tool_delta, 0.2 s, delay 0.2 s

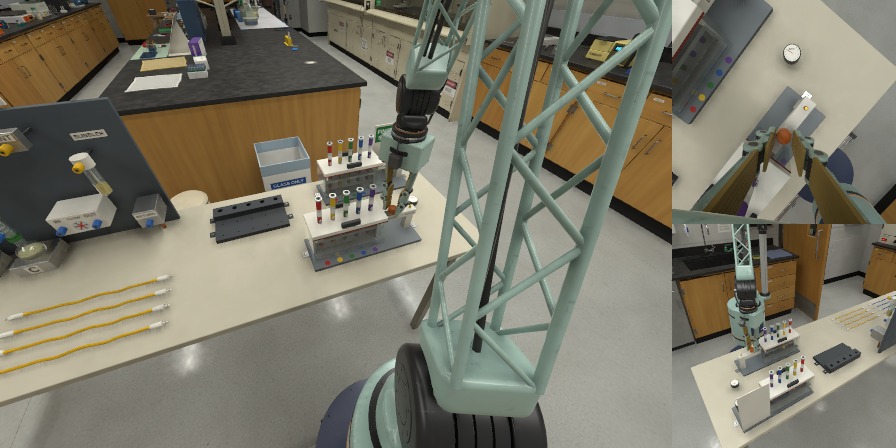R 188 548 630, 0 100 0, 77 0 -64, 33. Base. Camera 682, 0 71 70, 100 0 0

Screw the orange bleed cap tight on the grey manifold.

R500500500500500454500 B500500500
